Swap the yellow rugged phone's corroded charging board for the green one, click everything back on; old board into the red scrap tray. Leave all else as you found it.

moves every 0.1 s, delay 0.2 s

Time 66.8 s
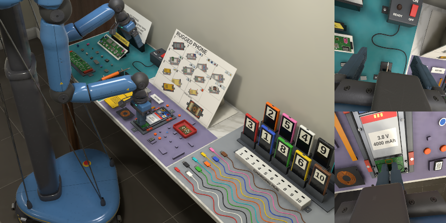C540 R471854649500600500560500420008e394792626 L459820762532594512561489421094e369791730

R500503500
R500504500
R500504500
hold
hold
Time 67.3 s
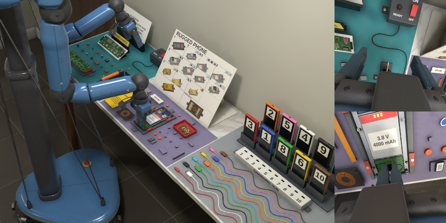C540 R471855649500600500560500420008e394792626 L459820762532594512561489421094e369791730

hold
R500501500500500500510
R500501500500500500509
hold
hold
R499496500
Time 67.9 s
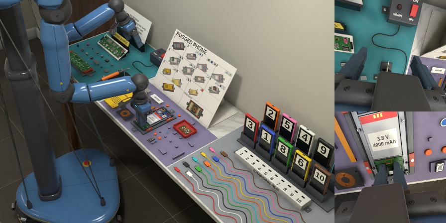C540 R471855649500600500560500420018e394792626 L458820762532594512561489421094e369791730

R500489499501499500500
R504486498503495499500
R510489497505489497500
R516493496507485496500
R518496496508484497500
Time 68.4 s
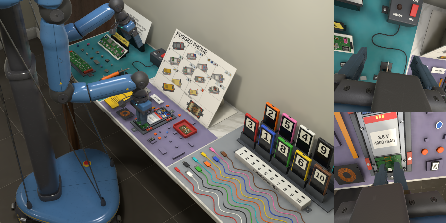C540 R472851648501600503565502424017e394792626 L459820762532594512561489421094e369791730

R518498495509484497500
R518499495509484496500
R518499495508484496500
R518498495508484496500
R518498495508484496500
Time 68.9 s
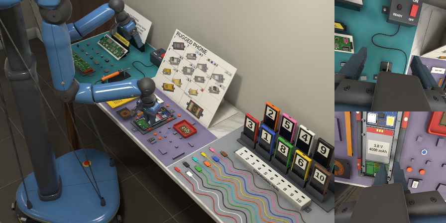C540 R482849645505598520585507448017e399792628 L459820762532594512561489421094e369791730

R517499496508484496500
R518499496508484496500
R518499495508484496500
R517501495508484496500
R516504495508484496500
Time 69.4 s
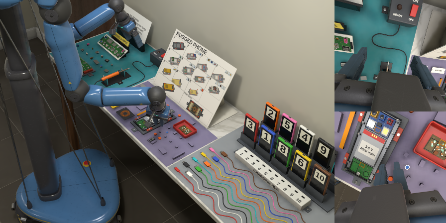C540 R492849643503593537597506478017e409792628 L459820762532594512561489421094e369791730

R513508496507485497500
R508511498506487497500
R504510499504491498500
hold
hold
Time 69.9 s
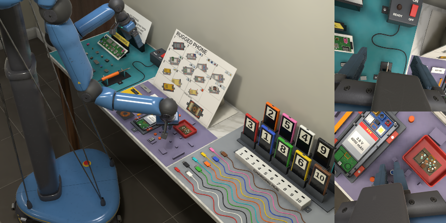C540 R499853641497587549600501506017e422790625 L459820762532594512561489421094e369791730

hold
hold
hold
R500504501
R500508501
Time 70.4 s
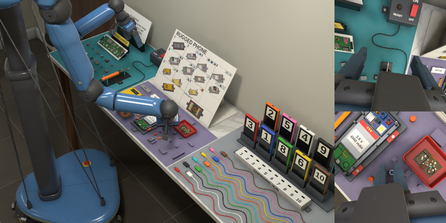C540 R499853641496587550600500507017e424789624 L459820762532594512561489421094e369791730

R500507500
R500505500
R500503500
hold
hold
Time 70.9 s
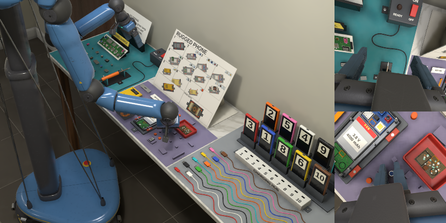C540 R499857641496587550600500507017e424789624 L459820762532594512561489421094e369791730

R500500500500500500483
hold
hold
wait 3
R500498500
R499490500
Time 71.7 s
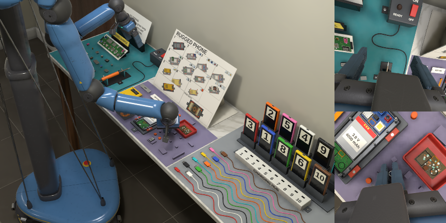C540 R499857641496587550600500507010e424789624 L459820762532594512561489421094e369791730

R495482501
R482480505
R468482508501500500500
R458489510
R455497511
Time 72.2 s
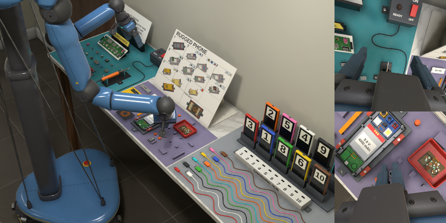C540 R494849642496587549600500507010e419790625 L459820762532594512561489421094e369791730

R460503510
R469506508
R482510504
R494512501
R499509500
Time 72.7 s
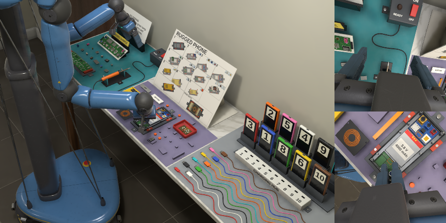C540 R474849647496586550600500507010e398792629 L458820762532594512561489421094e369791730

hold
R500500500
hold
hold
hold
R500501499
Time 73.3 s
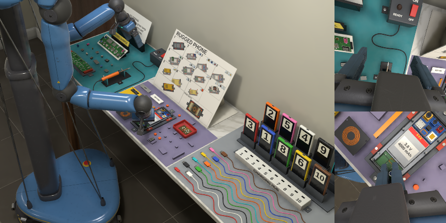C540 R473852647496586550600500507010e397792629 L459820762532594512561489421094e369791730

R500502499
R500503500
R500504500
R500507500
R499511501
